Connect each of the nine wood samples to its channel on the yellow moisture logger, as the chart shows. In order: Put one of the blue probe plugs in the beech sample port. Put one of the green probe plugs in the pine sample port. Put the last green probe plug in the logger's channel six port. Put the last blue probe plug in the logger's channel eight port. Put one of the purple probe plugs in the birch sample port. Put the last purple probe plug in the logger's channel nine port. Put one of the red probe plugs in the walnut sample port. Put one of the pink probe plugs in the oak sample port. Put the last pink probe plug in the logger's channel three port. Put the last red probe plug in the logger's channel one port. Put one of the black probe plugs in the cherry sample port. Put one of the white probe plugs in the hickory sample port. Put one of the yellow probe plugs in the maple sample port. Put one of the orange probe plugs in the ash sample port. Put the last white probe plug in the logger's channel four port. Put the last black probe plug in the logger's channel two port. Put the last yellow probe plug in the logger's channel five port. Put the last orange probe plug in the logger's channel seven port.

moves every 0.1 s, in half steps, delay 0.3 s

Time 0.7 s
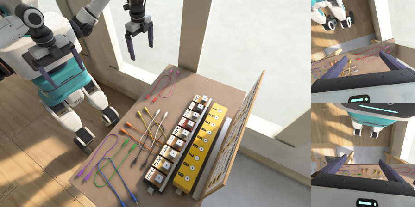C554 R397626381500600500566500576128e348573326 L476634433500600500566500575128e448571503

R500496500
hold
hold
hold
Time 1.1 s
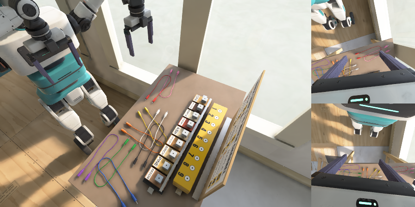C554 R397621381500600500565500576128e348566326 L476629433500600500566500575128e448564503

B502500501
B509500503
B521500506
B534500510
B546501514
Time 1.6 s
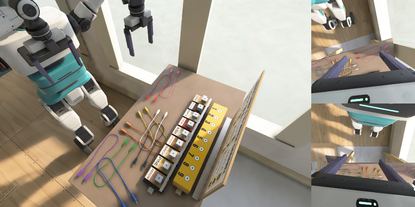C554 R397621381500600500565500576128e349566325 L476629433500600500566500576128e448565503

B554501517
B560501519
B563501520
L500500500 B563501520
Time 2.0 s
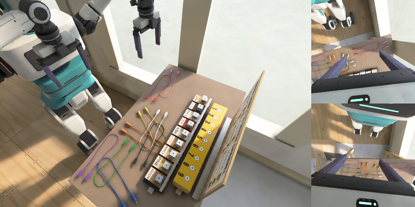C554 R412621372500600500563500578128e362566317 L489628427501600500563500578128e457565497

B561501520
B557501518
B550501516
B541501513
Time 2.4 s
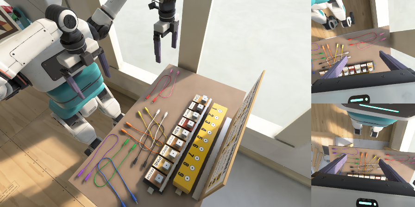C554 R437621359500600500558500581128e390566301 L510629419500600500558500581128e474565487

L498498501 B530500510
B518500506
hold
hold
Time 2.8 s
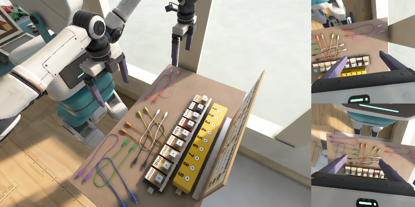C554 R456621350500600500554500584128e414566289 L527629413500600500554500584128e488565479

B500500500
E491509
E473525
E459538
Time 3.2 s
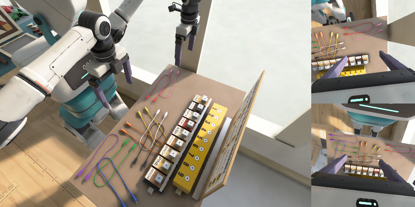C554 R459621350500600500554500584128e419566287 L529628413500600500554500584128e491564477

E462535
hold
hold
hold
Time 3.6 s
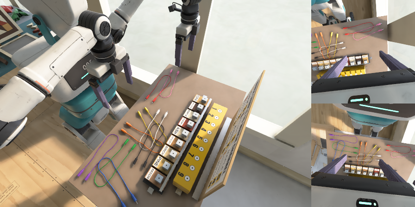C554 R459621349500600500554500584128e419566287 L529628412500600500554500584128e491564477

hold
hold
hold
hold
hold
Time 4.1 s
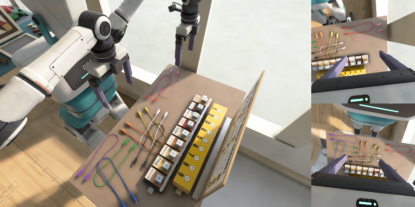C554 R459621349500600500554500584128e419566287 L529628412500600500554500584128e491564477

R498502505503500501500
R495504516510498502500e497502495
R490504528516498505500e494502492
R487504539523498506500e493504490
R485502549528498506500e491508487
R482498557535500506500e487508484
R483492566540502508500e485510481
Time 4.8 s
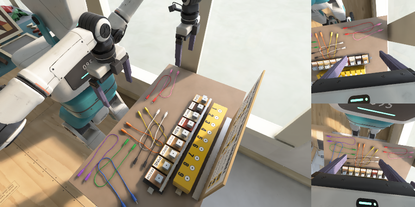C554 R458621353498600507553495585128e418566286 L529628412500600500554500584128e491564477

R482482573547504507500e484512479
R485470578551506507500e481514476
R492456579557510509500e479514477
R501442579559516509500e478516475
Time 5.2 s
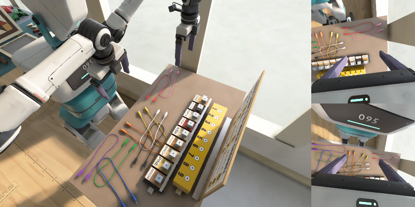C554 R455621363494596527553480582128e416568283 L529629412500600500554500584128e491564477

R512428570561522509500e474518473
R528418558564530509500e472520472
R547410541565536511500e471522470
R564408518563542512500e470524473
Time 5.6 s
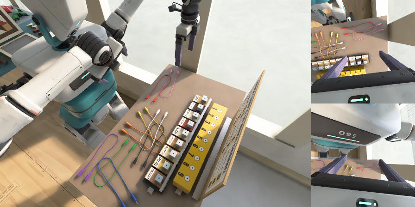C554 R452614380492578562560454565128e412571278 L529629412500600500554500584128e491565477

R582412493560550511500e465524473
R598424467556556516500e465524473
R606440440551560519500e466524475
R610466413545564521500e466526477
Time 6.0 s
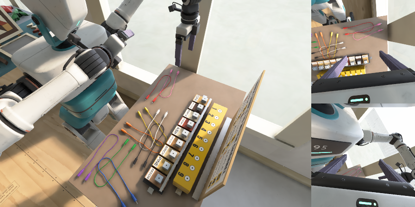C554 R462593391510536593576437516128e405575273 L529629412500600500554500584128e491564477

R609494390538568525500e464524478
R600524373532568531500e465524480
R585552360525568534500e464522483
R566578355520566537500e466520486
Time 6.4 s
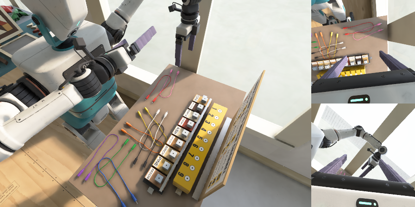C554 R484580379549504587578453458128e398579267 L529629412500600500554500584128e491565477

R542602356513562543500e466520486
R514614364510558545500e467520488
R490624374505552547500e469514492
R470626387503546548500e473512496
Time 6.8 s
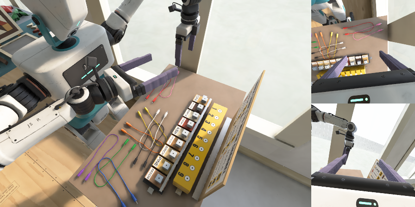C554 R502588353581505558557479421128e390585264 L529629412500600500554500584128e491565477

R453622403500542547500e475510495
R443614417499536546500e477510494
R436600434499528541500e478508496
R434588447498524539500e482506496
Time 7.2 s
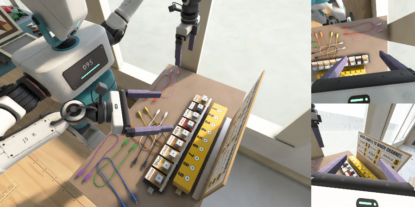C554 R503613324592532522524499403128e382589261 L529628412500600500554500584128e491565477

R436572459498520535500e487506498
R444558471497514529500
R455544479498510522500
R467530485499508516500
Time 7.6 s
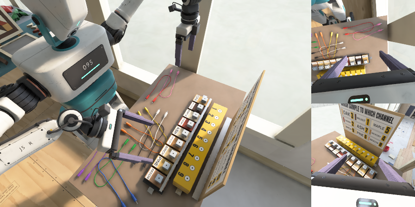C554 R488639306577563499497503400128e377592260 L529628412500600500554500584128e491564477

R482516491500504509500
hold
hold
hold
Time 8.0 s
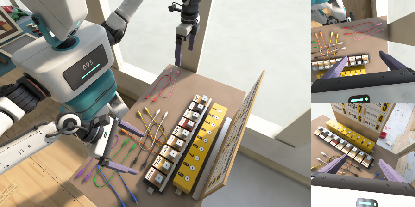C554 R478650301565575492488500401128e375593260 L529628412500600500554500584128e491564477

hold
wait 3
R497504495500514504497
R493510488501528511492
R488514481503542514500
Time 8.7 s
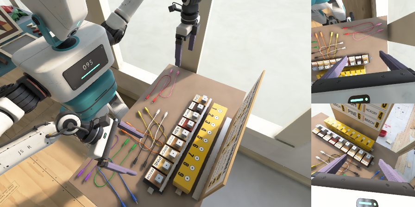C554 R477650301564576492487500401128e375593260 L529628412500600500554500584128e491564477

R483520477506554515486
R481522476508558516500
R481522476511560517495
R480524479511560517500
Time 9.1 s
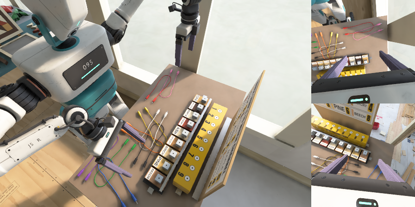C554 R475653298554581479464500407114e382590261 L529628412500600500554500584128e491564477

R479524482512560514494
R479522482515560512500e533496512
R480520483516560509495
R483520484515560508500
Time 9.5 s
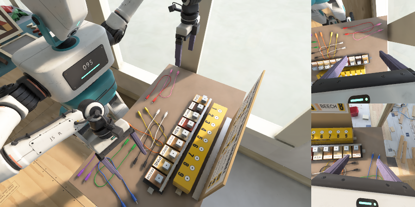C554 R471657293534588467430500428109e395588264 L529628412500600500554500584128e491564477

R481522485517560507494
R483522484518560504500
R484522486519560501495
R486520487520560499500e487512493
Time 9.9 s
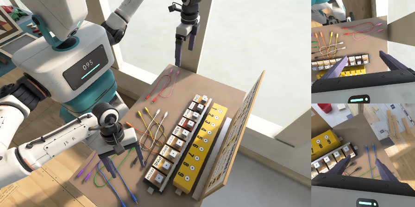C554 R467662289509594468404500472092e401588265 L529628412500600500554500584128e491565477

R489520488519558497494
R489520488518558495500
R489520488517560493495
R493520488518560491500
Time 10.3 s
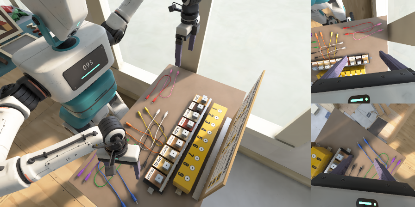C554 R463667287498598480401500512087e400592264 L529628412500600500554500584128e491565477

R495520487517560489494
R494520485514560488500e456512489
R496518484513558486494
R498518483512558485500
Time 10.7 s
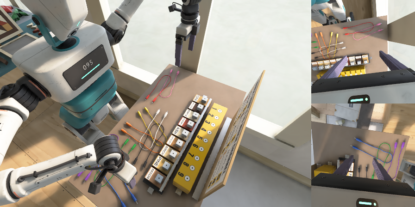C554 R461671283498600497420500559070e394596262 L529628412500600500554500584128e491565477

R499520480509560484495
R499518480507560483500
R499516480506560481494
R500518478503560480500
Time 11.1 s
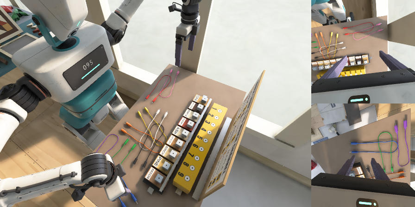C554 R461676280509599505454500589059e383600259 L529628412500600500554500584128e491565477

R499520476501560481495e455508501
R499518476499560480500e465502503
R498516474497560481494e474508502
R497516472495560482500
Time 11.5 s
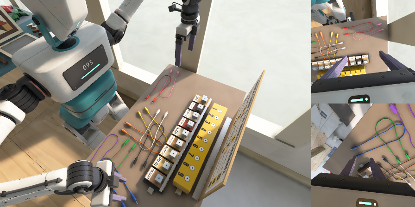C554 R460679276523597502492500600053e372604259 L529628412500600500554500584128e491565477

R496518471493560483495
R494518472491560482500
R495516473490558485497
R495512478489548488500
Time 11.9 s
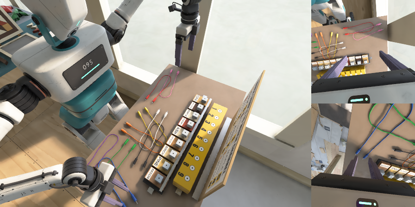C554 R460683269534593484542500591037e366605259 L529628412500600500554500584128e491564477

R495508482491534491500
R498504492495518496500
R499502498
hold
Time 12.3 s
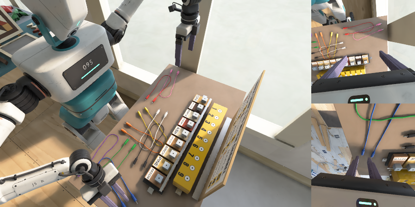C554 R459687264534587464573500568034e369609259 L529629412500600500554500584128e491564477

hold
hold
hold
R499502498
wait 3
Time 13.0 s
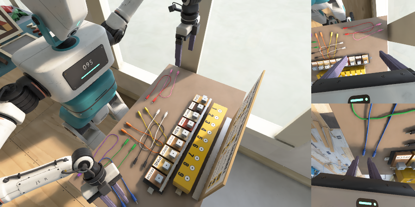C554 R458687263533586461576500565034e370610259 L529628412500600500554500584128e491564477

R500514500500502500500
R500530500500504500500
R501538502e518506500
R502538499500502500500e516510501
R502534499e512512501
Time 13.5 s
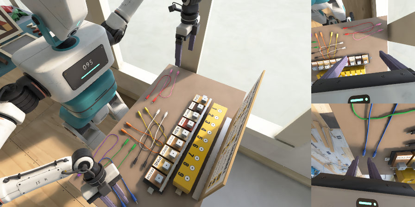C554 R458688263533586461577500564034e371610259 L529628412500600500554500584128e491564477

R498530501
R498516501
hold
R500510500503500501466
